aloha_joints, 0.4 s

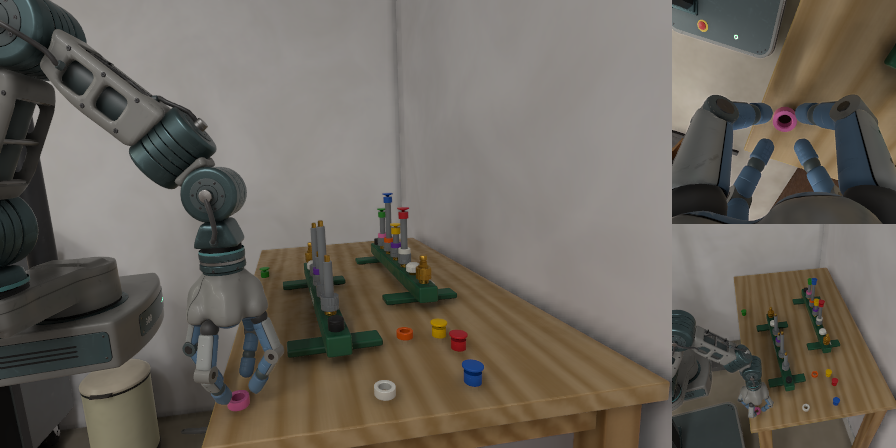R joints 106 -94 19 123 0 38 17, 331 -224 861, 0 0 -100, 88 -47 0, 42, tips 0 -30 158, 30 0 157, 0 30 157, -30 0 157. Torso joints 579. Base. Camera 369 -731 1150, 23 96 -16, 97 -24 -6
[1.847, -1.645, 0.335, 2.150, 0.000, 0.660, 0.291, 0.26, 0.000, -0.030, 0.158, 0.030, 0.000, 0.157, 0.000, 0.030, 0.157, -0.030, 0.000, 0.157, 0.579, 0.000, 0.000, 0.000]

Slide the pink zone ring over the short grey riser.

[1.833, -1.635, 0.406, 2.161, 0.000, 0.578, 0.294, 0.26, 0.000, -0.031, 0.158, 0.030, 0.000, 0.157, 0.000, 0.031, 0.157, -0.030, 0.000, 0.157, 0.579, 0.000, 0.000, 0.001]
